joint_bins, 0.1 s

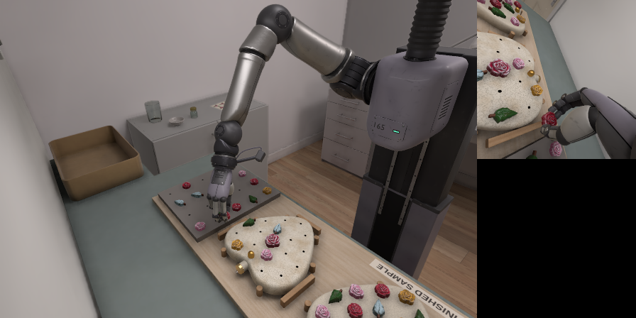R joints 132 21 5 101 60 -12 -110, 537 -156 98, 0 0 -100, 81 59 0, 20, tips 13 23 105, 20 56 105, 5 56 105, -8 36 47. Torso joints 836. Base. Camera 808 309 569, -49 -71 -51, -81 59 -5

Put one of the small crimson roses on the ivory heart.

118 135 154 130 124 161 139 16 128 128 128 128 128 128 128 128 128 128 128 128 128 128 128 128
